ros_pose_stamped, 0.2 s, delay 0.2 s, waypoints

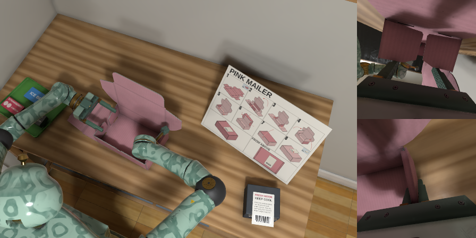R 527 -98 841, 40 -4 -92, -9 -100 0, 10. L 528 134 905, -6 -97 -23, 100 -6 1, 84. Base. Camera 107 -379 2100, 41 19 -89, 42 -91 0
right_pose: {position: {x: 0.5269, y: -0.0984, z: 0.8412}, orientation: {x: 0.978, y: -0.047, z: 0.202, w: 0.010}}
right_gripper: {position: 0.0096}
left_pose: {position: {x: 0.5279, y: 0.1337, z: 0.9050}, orientation: {x: 0.574, y: 0.535, z: -0.450, w: 0.426}}
left_gripper: {position: 0.0845}
base: {forward: 0.0000, left: 0.0000, turn_left: 0.000}

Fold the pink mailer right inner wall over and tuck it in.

right_pose: {position: {x: 0.5290, y: -0.1007, z: 0.8248}, orientation: {x: 0.976, y: -0.045, z: 0.211, w: 0.013}}
right_gripper: {position: 0.0084}
left_pose: {position: {x: 0.5287, y: 0.1341, z: 0.8946}, orientation: {x: 0.577, y: 0.540, z: -0.448, w: 0.417}}
left_gripper: {position: 0.0859}
base: {forward: 0.0001, left: -0.0001, turn_left: -0.001}
